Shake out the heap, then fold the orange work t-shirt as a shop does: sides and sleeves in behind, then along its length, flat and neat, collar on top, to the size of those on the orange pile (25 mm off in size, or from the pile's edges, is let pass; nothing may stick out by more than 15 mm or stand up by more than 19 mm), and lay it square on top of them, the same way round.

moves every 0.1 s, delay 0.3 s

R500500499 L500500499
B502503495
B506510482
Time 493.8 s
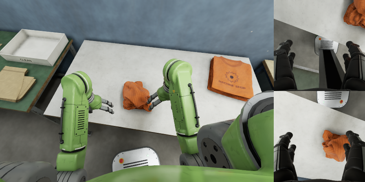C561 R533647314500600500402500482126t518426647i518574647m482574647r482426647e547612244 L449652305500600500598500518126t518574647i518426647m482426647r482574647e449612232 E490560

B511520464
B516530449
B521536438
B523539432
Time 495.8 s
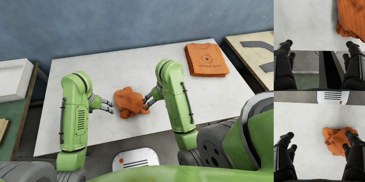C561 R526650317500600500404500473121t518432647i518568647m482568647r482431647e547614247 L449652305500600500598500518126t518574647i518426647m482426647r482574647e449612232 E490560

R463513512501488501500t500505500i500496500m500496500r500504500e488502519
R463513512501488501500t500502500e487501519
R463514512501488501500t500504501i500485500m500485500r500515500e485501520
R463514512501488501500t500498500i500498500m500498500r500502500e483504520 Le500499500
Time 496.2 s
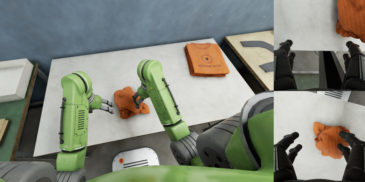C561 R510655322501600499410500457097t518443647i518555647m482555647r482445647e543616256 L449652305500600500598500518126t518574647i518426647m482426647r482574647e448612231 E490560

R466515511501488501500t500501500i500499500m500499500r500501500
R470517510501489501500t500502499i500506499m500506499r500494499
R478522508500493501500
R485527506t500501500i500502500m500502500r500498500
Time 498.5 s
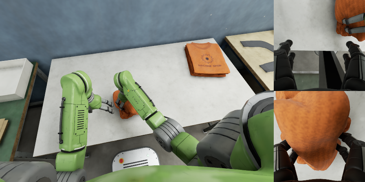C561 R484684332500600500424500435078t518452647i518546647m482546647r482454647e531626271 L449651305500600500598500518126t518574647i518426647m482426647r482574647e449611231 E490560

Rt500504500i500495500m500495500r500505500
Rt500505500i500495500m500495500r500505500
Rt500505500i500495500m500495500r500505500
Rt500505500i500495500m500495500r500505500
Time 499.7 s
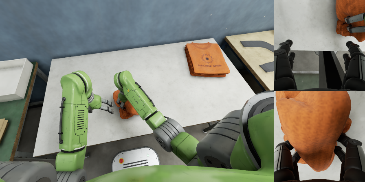C561 R484684332500600500424500435050t518466647i518532647m482530647r482467647e531626271 L449651305500600500598500518126t518574647i518426647m482426647r482574647e449611231 E490560

Rt500506499i500494499m500493499r500507499
Rt500506499i500494499m500493499r500507499
Rt500506500i500494500m500493499r500507499
Rm500493499
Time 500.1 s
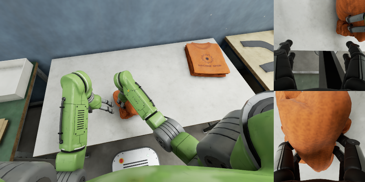C561 R484684332500600500424500435040t518472647i518528647m482525647r482472647e531626271 L449651305500600500598500518126t518574647i518426647m482426647r482574647e449611231 E490560

Rt500505500i500495500r500506500
Rt500506500i500494500m500494500r500506500
Rt500507499i500494499m500494499r500507499
Rt500507499i500493499m500493499r500508499
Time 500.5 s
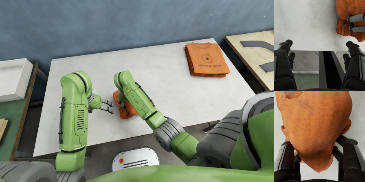C561 R484684332500600500424500435031t518477647i518524647m482520647r482476647e531626271 L449651305500600500598500518126t518574647i518426647m482426647r482574647e449611231 E490560

Rt500507499i500493499m500493499r500508499
Rt500507499m500493499
Rt500501499i500498499m500493499r500508499
Rm500492499r500508499
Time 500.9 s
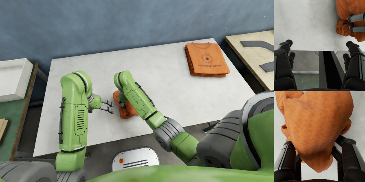C561 R484684332500600500424500435022t518482647i518520647m482517648r482480648e531626271 L449651305500600500598500518126t518574647i518426647m482426647r482574647e449611231 E490560

Rt500506498i500492498m500492497r500508497
Rt500520492i500474489m500474487r500526487
Rt500531484i500459477m500460474r500541475
Rt500533481i500456471m500456468r500545469
Rt500531481
Ri500459473m500458470
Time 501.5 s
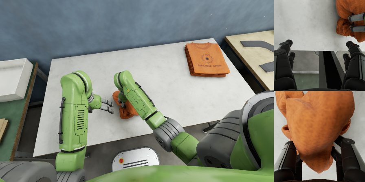C561 R484684332500600500424500435014t518486646i518516646m482512646r482484647e531626271 L449651305500600500598500518126t518574647i518426647m482426647r482574647e449611231 E490560

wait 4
R501499498
hold
hold
R501500499
hold
hold
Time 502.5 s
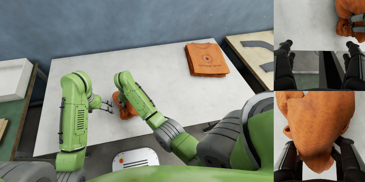C561 R484684332500600500424500435011t518487645i518515645m482512646r482486646e531626271 L449651305500600500598500518126t518574647i518426647m482426647r482574647e449611231 E490560

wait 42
R499481506503500502500
R498462513506499504500
R498452516507499506500t500530482
R498453516507499506500
R498452517507499506500
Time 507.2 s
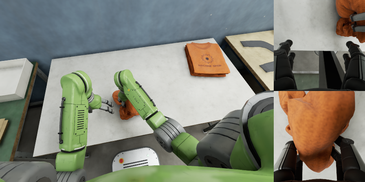C561 R484679334498600503424501435011t518488645i518515645m482512646r482486646e531626271 L449651305500600500598500518126t518574647i518426647m482426647r482574647e449611231 E490560

R498453516507499506500
R498453516507499505500
R498453515507499505500
R498452514508499507500
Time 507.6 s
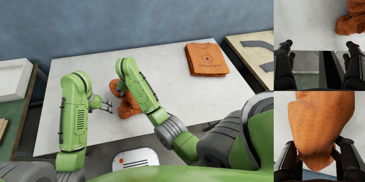C561 R483660341489599513425500434011t518488645i518515645m482512646r482486646e531621272 L449651305500600500598500518126t518574647i518426647m482426647r482574647e449611231 E490560

R498453513508499508500
R499452512508499508500
R499451512509499508500
R499452512509499509500
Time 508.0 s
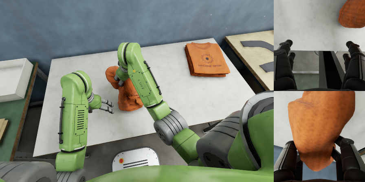C561 R481640348480595523426501433011t518488645i518515645m482511646r482486646e530616275 L449651304500600500598500518126t518574647i518426647m482426647r482574647e449611231 E490560

R499452512509499509500
R498452511509499508500
R498452511509499508500
R499453511508499509500
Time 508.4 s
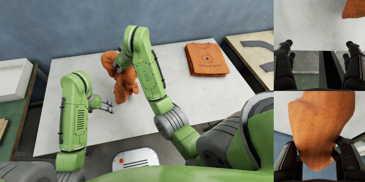C561 R480620354469589534427500432011t518488645i518515645m482512646r482486646e530612279 L449651304500600500598500518126t518574647i518426647m482426647r482574647e449611231 E490560

R499452512509499509500
R499452512509499509500
R499452511509499508500e499485514
R499452510509499508500e500484514
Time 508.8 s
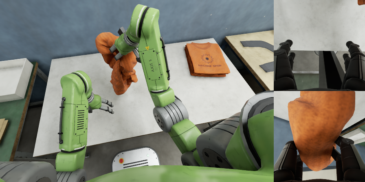C561 R479601359458580543428500430011t518488645i518515645m482512646r482486646e529608284 L449651304500600500598500518126t518574647i518426647m482426647r482574647e449611231 E490560

R499451508509499509500
R500449505507499508500
R500448503506500506500
R500447500505500505500
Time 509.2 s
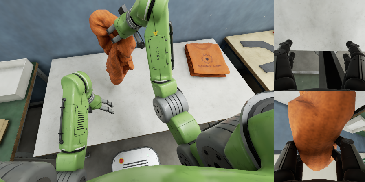C561 R478581365449568552429500429011t518488645i518515645m482512646r482487646e528602290 L449652304500600500598500518126t518574647i518426647m482426647r482574647e449612231 E490560

R500446499505500505500
R501445498505500505500
R501446498506500505500
R501446498505500505500
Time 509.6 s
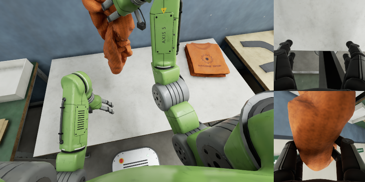C561 R478559366443559557430500429011t518488645i518515645m482512646r482487646e527592297 L449652304500600500598500518126t518574647i518426647m482426647r482574647e449612231 E490560

R501446498505500505500
R501446498505500505500
R500446498506500506500
R500446497506500506500
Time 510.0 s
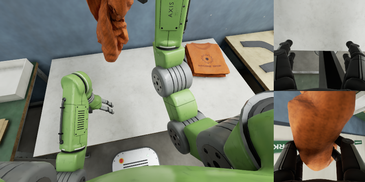C561 R478537366439552560430500429011t518488645i518515645m482512646r482487646e525578303 L449652304500600500598500518126t518574647i518426647m482426647r482574647e449612231 E490560

R501446497505500505500
R501446498505500505500
R501446498506500505500e501464504 Le500501501
R501446498506500506500
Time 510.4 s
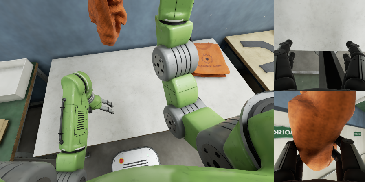C561 R477514366436543564430500429011t518488645i518515645m482512646r482487646e525564307 L449652304500600500598500518126t518574647i518426647m482426647r482574647e449612231 E490560

R501449498505500506500
R501468498
R501487498r500542471
hold
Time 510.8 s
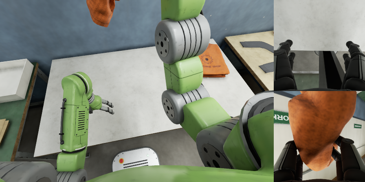C561 R477493366433534566430500429011t518488645i518515645m482512646r482487646e525548309 L449653304500600500598500518126t518574647i518426647m482426647r482574647e449613231 E490560

hold
hold
R501534498
R501570498
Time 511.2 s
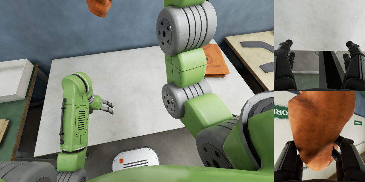C561 R477487366433532567430500429011t518488645i518515645m482512646r482487646e525542310 L449653304500600500598500518126t518574647i518426647m482426647r482574647e449613231 E490560

R501589500
R501562499e500563498
R501528498e499528501
R500480498
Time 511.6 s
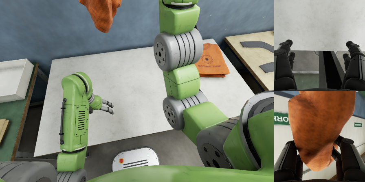C561 R478505366432531567430500429011t518488645i518515645m482512646r482487646e525557310 L449652304500600500598500518126t518574647i518426647m482426647r482574647e449613231 E490560

R500440498
R500417497
R500428496
R501459496
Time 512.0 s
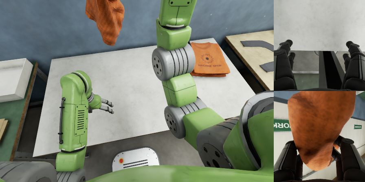C561 R477509367432531567430500429011t518488645i518515645m482512646r482487646e525568310 L449651304500600500598500518126t518574647i518426647m482426647r482574647e449612231 E490560

R502503498
R502546500
R501574501
R501579500
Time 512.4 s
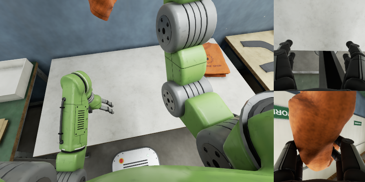C561 R477486366432532566430500429011t518488645i518515645m482512646r482487646e525541311 L449651304500600500598500518126t518574647i518426647m482426647r482574647e449612231 E490560

R501551498
R500514497
R500466497
R499432498
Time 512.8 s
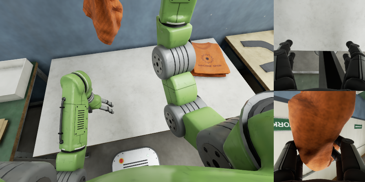C561 R478514366433531567430500429011t518488645i518515645m482512646r482487646e525566310 L449651304500600500598500518126t518574647i518426647m482426647r482574647e449612231 E490560

R500414498
R501436497
R502469497
hold
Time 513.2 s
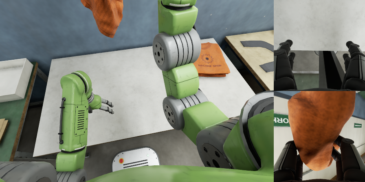C561 R477498367432532566430500429011t518488645i518515645m482512646r482487646e524558312 L449651304500600500598500518126t518574647i518426647m482426647r482574647e449612231 E490560

R501499499
hold
R500499498501500501500
hold
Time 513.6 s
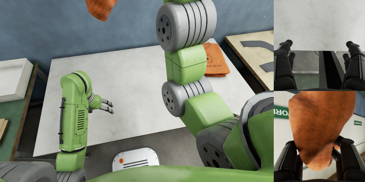C561 R478486366433532566430500429011t518488645i518515645m482512646r482487646e525541311 L449651304500600500598500518126t518574647i518426647m482426647r482574647e449612231 E490560

hold
hold
hold
hold
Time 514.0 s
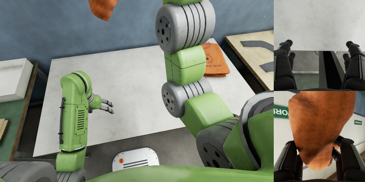C561 R477486366432531567430500429011t518488645i518515645m482512646r482487646e524542311 L449651304500600500598500518126t518574647i518426647m482426647r482574647e449612231 E490560

hold
R501499498
hold
hold
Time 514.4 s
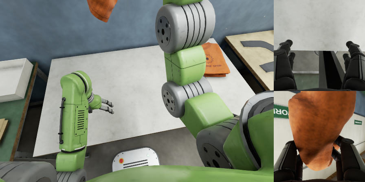C561 R477486366432531567430500429011t518488645i518515645m482512646r482487646e524542311 L449651304500600500598500518126t518574647i518426647m482426647r482574647e449612231 E490560

hold
hold
E504492
E514469
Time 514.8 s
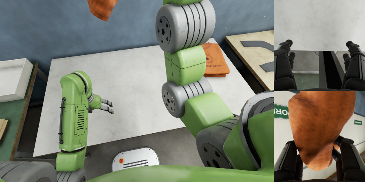C561 R477486366432531567430500429011t518488645i518515645m482512646r482487646e524542311 L449651304500600500598500518126t518574647i518426647m482426647r482574647e449612231 E490560

E527440
E537418
E537418
E527440
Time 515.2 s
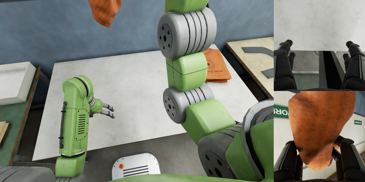C557 R481487366434531569428500431011t518488645i518515645m482512646r482487646e527543310 L451652305500600500599500515126t518574647i518426647m482426647r482574647e449613231 E491557

hold
hold
hold
hold
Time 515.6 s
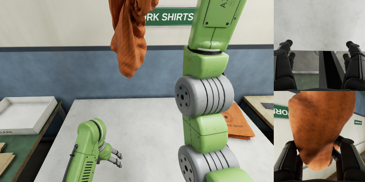C539 R500494363444531577419500442011t518488645i518515645m482512646r482487646e538550301 L462659307500600500600500501126t518574647i518426647m482426647r482574647e449620234 E499539

hold
hold
hold
E500499
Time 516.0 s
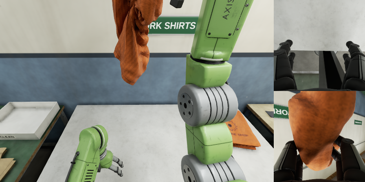C538 R502495363445531578418500443011t518488645i518515645m482512646r482487646e538551300 L463660307500600500600500500126t518574647i518426647m482426647r482574647e450621235 E500537

E500486
E500460
E500431
E500416
E500422
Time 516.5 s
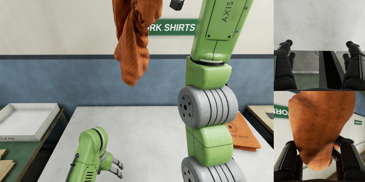C536 R502495363445531578418500443011t518488645i518515645m482512646r482487646e539551300 L463661307500600500600500500126t518574647i518426647m482426647r482574647e450621235 E500536

E500448
hold
hold
hold
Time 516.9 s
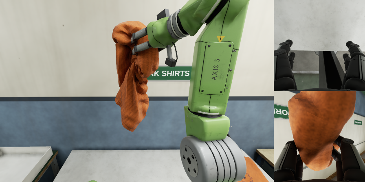C518 R502503361445531578418500443011t518488645i518515645m482512646r482487646e539560299 L463669306500600500600500500126t518574647i518426647m482426647r482574647e450630234 E500518

hold
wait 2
L504488510507502499500
L507477522515504498500
L509472528518505498500
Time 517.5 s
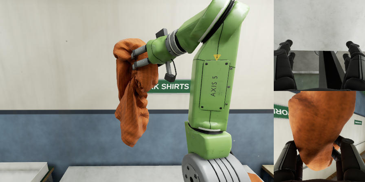C515 R502505361445531578418500443011t518488645i518515645m482512646r482487646e539561299 L463670306500600500600500500126t518574647i518426647m482426647r482574647e450631234 E500514

L509473527518505497500
L509472527518505497500
L509472527519504497500
L509470525519504498500
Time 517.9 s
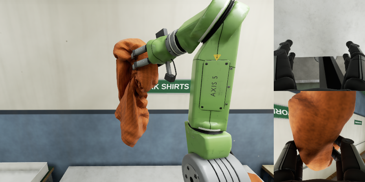C515 R502505361445531578418500443011t518488645i518515645m482512646r482487646e539561299 L466663314502599516600498495126t518574647i518426647m482426647r482574647e450634235 E500514

L509467521519505498500t500497500i500503500m500503500r500497500
L509462514518505497500t500492500i500509500m500509500r500491500
L509458508518505496500t500492502i500505502m500505502r500495502
L509453503518505496500t500486503i500522504m500522504r500478504
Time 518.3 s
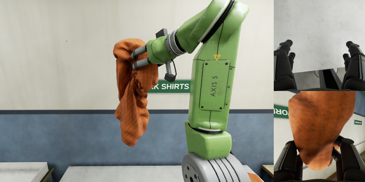C515 R502505361445531578418500443011t518488645i518515645m482512646r482487646e539561299 L469651326508591541599497488126t518574647i518426647m482426647r482574647e451638239 E500514

L508451500518505496500t500499499i500503499m500503499r500497499
L508451499518505496500t500502498i500498498m500498498r500502498
L509451499518505496500t500503498i500494497m500494497r500506497
L510450499518505495500t500493501i500511501m500511501r500489501
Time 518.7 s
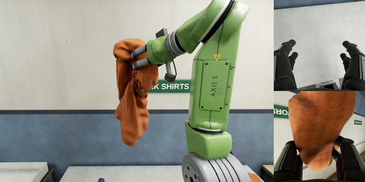C515 R502505361445531578418500443011t518488645i518515645m482512646r482487646e539561299 L473634331516577562598496480111t518563649i518437649m482437649r482563649e451640240 E500514

L509450499517505495500t500479502i500533501m500533501r500467501
L509450499518505496500t500501499i500497499m500497499r500503499
L509450499518505496500t500508498
L509451499518505496500
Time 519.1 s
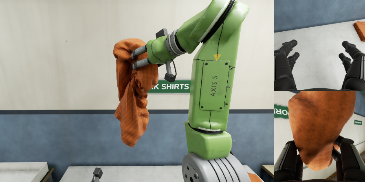C515 R502505361445531578418500443011t518488645i518515645m482512646r482487646e539561299 L477612332525558578596496472106t518562647i518440647m482440647r482560647e452640242 E500514

L508454500517504496500
L505470499511503497500
hold
hold
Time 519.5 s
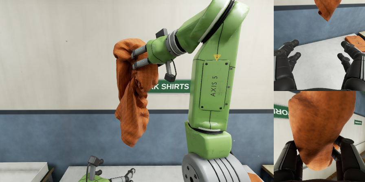C515 R502505361445531578418500443011t518488645i518515645m482512646r482487646e539561299 L481591333534535587593499465107t518562647i518439647m482439647r482561647e453640249 E500514

hold
hold
L501499499
L501499499
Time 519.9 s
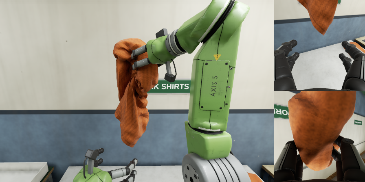C515 R502505361445531578418500443011t518488645i518515645m482512646r482487646e539561299 L482583333537526589593500462109t518563646i518437647m482437647r482563647e454640252 E500514

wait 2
L505497508501500500500t500494500i500504500m500504500r500496500
L511495518503499499500t500493500i500505500m500505500r500495500
L514494524503499499500t500495500i500505500m500505500r500495500
R501499499 L514494524503500499500i500505500m500505500r500495500
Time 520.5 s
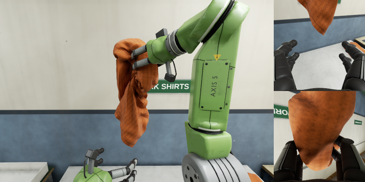C515 R502505361445531578418500443011t518488645i518515645m482512646r482487646e539561299 L483583333537526589593500462109t518562646i518437647m482437647r482563647e454640252 E500514

L514493523503500499500i500505500m500505500r500495500
L513493522503499499500t500499500
L513493522503499499500t500497500
L512494521504500499500t500499500i500504500m500504500r500496500
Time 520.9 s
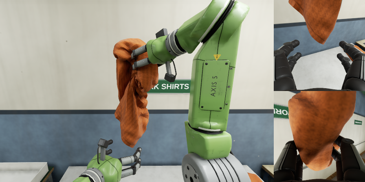C515 R502505361446531578418500443011t518488645i518515645m482512646r482487646e538561299 L488581344536522590593500463096t518556646i518444646m482444646r482556646e457638258 E500514

L508496512t500493501i500514501m500514501r500486501
L503498503501500499500t500499500i500502500m500502500r500498500
Li500496500m500496500r500504500
L500499498
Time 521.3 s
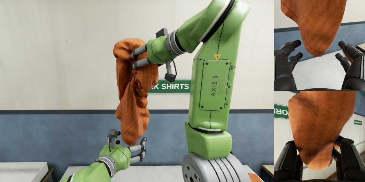C515 R502505361446531578418500443011t518488645i518515645m482512646r482487646e538561299 L493578353536518592593501463090t518554646i518448647m482448647r482552647e460637265 E500514

hold
hold
hold
hold
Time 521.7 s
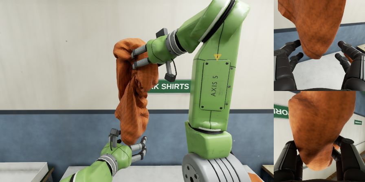C515 R502505361445531578418500443011t518488645i518515645m482512646r482487646e539561299 L494578354536517592593500464089t518553647i518448647m482448647r482552647e461637265 E500514

hold
hold
hold
hold
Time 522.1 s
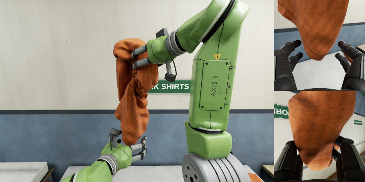C515 R502505361445531578418500443011t518488645i518515645m482512646r482487646e538561299 L494578354536517592593500463090t518553646i518447647m482447647r482553647e460637265 E500514

hold
hold
hold
hold
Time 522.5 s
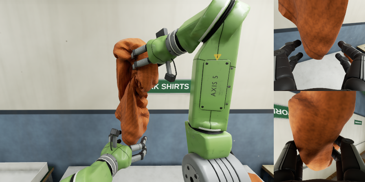C515 R502505361445531578418500443011t518488645i518515645m482512646r482487646e539561299 L494578354536517592593500463090t518553646i518447647m482447647r482553647e461637265 E500514

hold
hold
hold
hold
